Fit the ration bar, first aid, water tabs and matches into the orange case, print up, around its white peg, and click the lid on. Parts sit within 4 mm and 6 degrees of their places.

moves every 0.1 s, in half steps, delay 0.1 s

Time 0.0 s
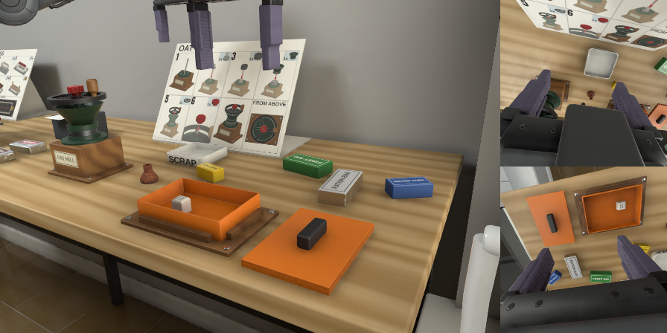C519 R493511378500600500415500553094e509428310 L455503494500600500585500447094e383479449

hold
B505500500
B517500500
B529500500
B532500500
B522500500
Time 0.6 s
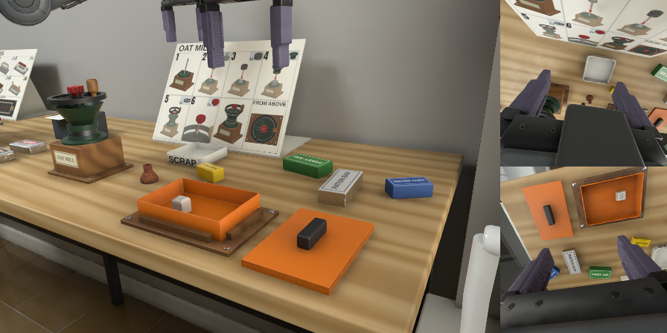C519 R498511386500600500415500553094e512428315 L460503501500600500585500447094e386479455

hold
hold
hold
hold
hold
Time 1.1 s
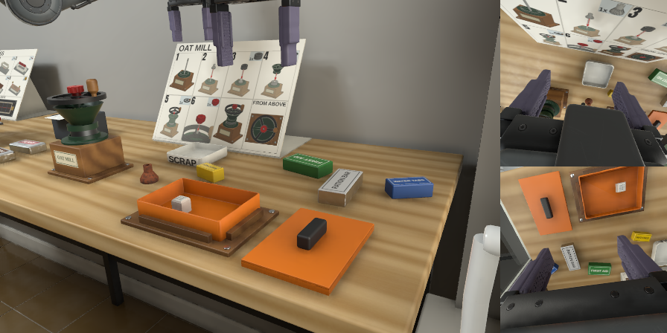C519 R500511389500600500415500553094e515428320 L462503504500600500585500447094e389479460

hold
hold
R502502501
R504504501
R507506503500502502500
R508510506501504504500e497514497
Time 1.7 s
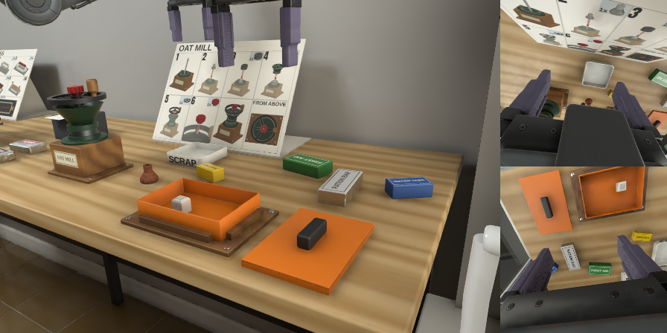C519 R500512389500600500415500553094e515428320 L462503504500600500585500447094e389479460

R512514507501504504500
R514516509503504503500e497512497
R516518508503506503500e495522497
R517522512503506503500e498522499
R520524514503504503500e499520502
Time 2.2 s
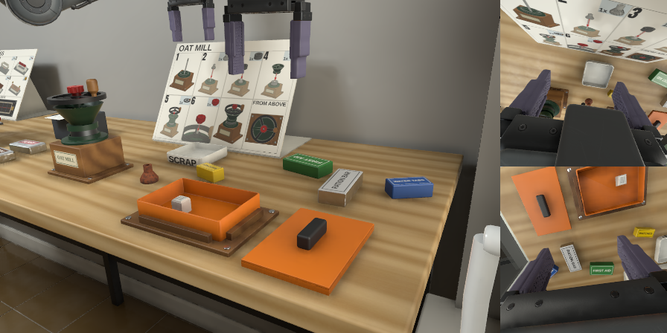C519 R504516391496600502418496556094e515431320 L462503504500600500585500447094e389479460

R522528513501504504500e499526506
R521532518501504506500e502522510
R521534520503502505500e503520512
R523536519503502503500e501526514
R523536519503502503500e502524518
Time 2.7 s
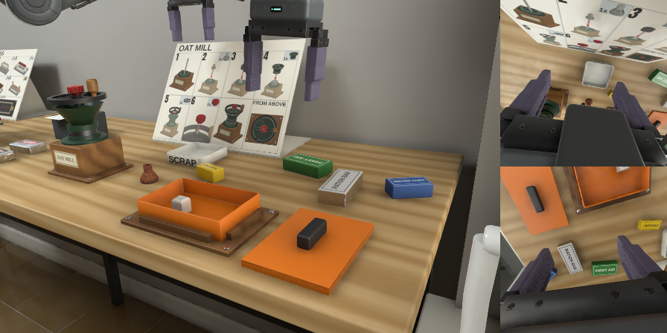C519 R510524395492600504420491559094e515437322 L462503504500600500585500447094e389479460

R524536523e505520521
R524538523500498502500e508518527
R526536523e509516529
R528534522500498500500e509514529
R530534522500496498500e509510529
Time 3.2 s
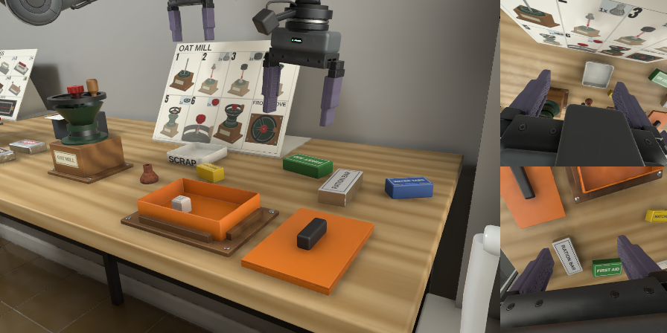C519 R517535402489599505420488559094e517444331 L462503504500600500585500447094e389479460

R530530522499494496500e509508531
R531526519499494496500e509504531
R533524517499494496500e509502531
R535520516499494494500e509500529
R534516515498494492500e509498529
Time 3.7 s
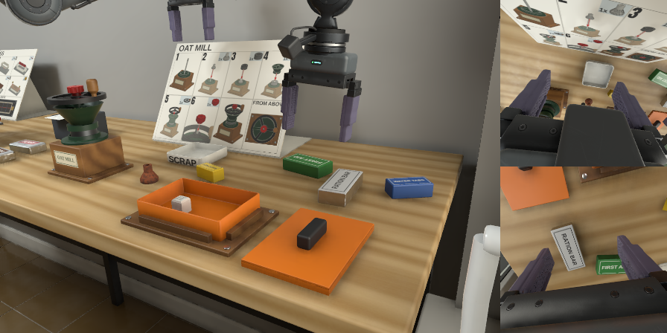C519 R526543407492600503416491554094e520446339 L462503504500600500585500447094e389479460

R534512513498494492500e508494527
R533508511497496495500e506496523
R530506507497496495500e505498521
R526506506499496494500e506494515
R522502505499498494500e505494511
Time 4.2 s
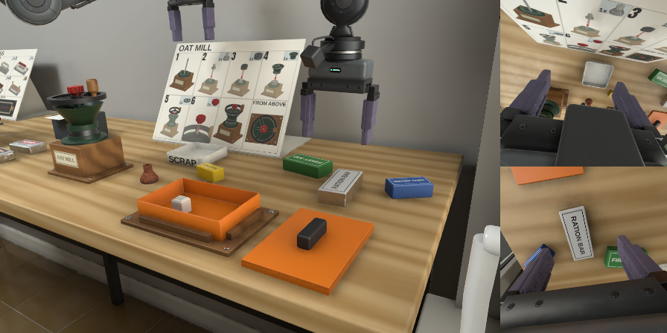C519 R534546410497600501414497551094e521445345 L462503504500600500585500447094e389479460

R515500505499498496500e502496510
R509500502
hold
R500500500
R500500500
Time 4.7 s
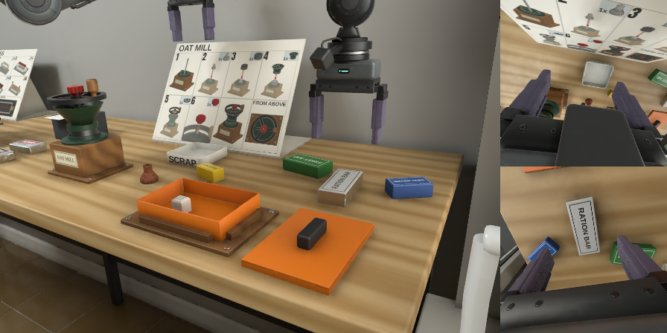C519 R538546411500600500413500549094e522444347 L462503504500600500585500447094e389479460

hold
R500502500500500500497
R500518500
R498540499
R496564499500500498500
R496582499500498498497
R496572501
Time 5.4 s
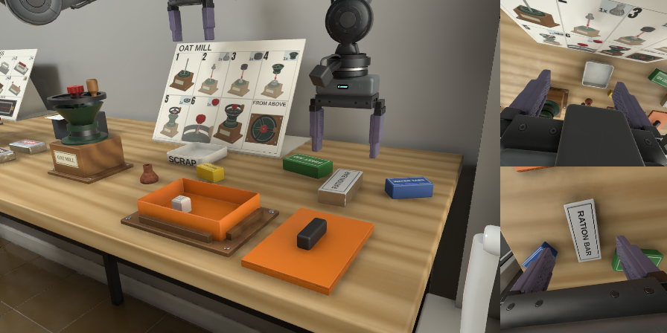C519 R538554411500600500413500549091e521448349 L462503504500600500585500447094e389479460

R498546500500500500497
R500522500
R502510500500500500497
R500504500
R500500500500500500497
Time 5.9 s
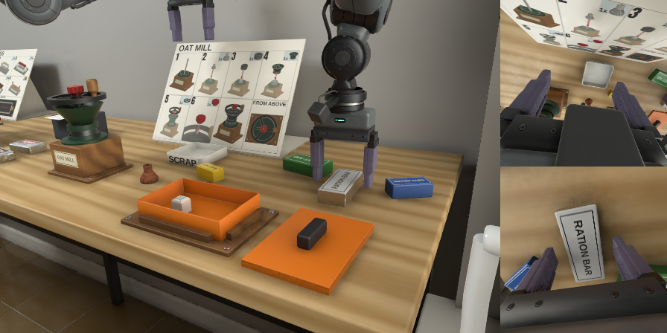C519 R537566411500600500413500549082e519454353 L462503504500600500585500447094e389479460

hold
R500500500500500500497
R500500500
R500500500500500500497
hold
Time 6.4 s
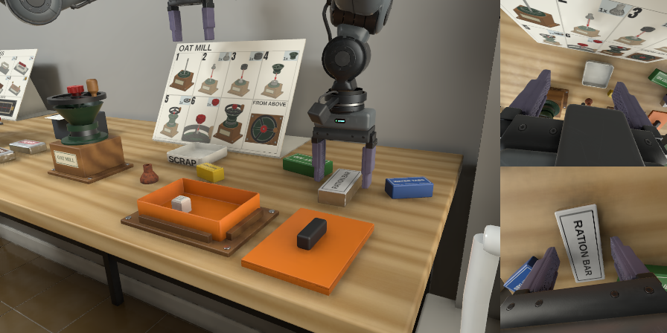C519 R537566411500600500413500548073e519454353 L462503504500600500585500447094e389479460

R500500500500500498497
hold
R500500498500500500497
hold
R500500500500500500497
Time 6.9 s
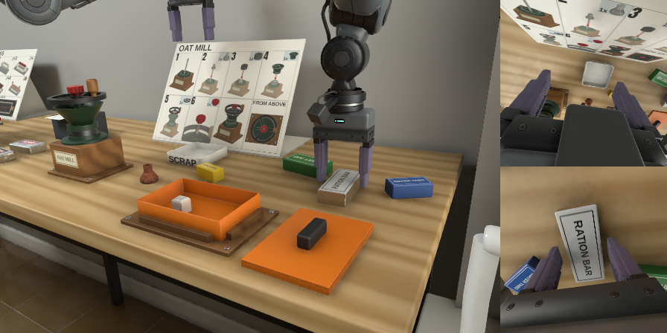C519 R537566411501600500413501548067e519454353 L462503504500600500585500447094e389479460

R499500502
R499500502500502500497
hold
R500500500500500500497
hold
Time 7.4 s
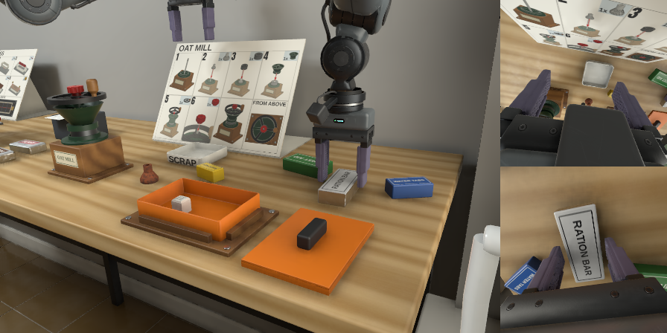C519 R537566411501600500413501549058e519454353 L462503504500600500585500447094e389479460

R500500500500500500497
hold
R500500500500500500497
hold
R500500500500500500497
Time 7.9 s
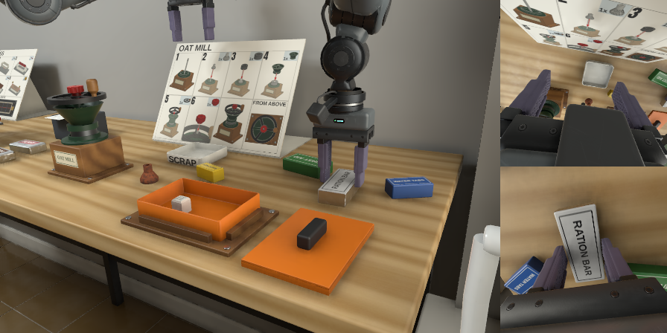C519 R537566411501600500413501549052e519454353 L462503504500600500585500447094e389479460

hold
R500500500500500500497
R500486500
R500462500
R498440499500496500500
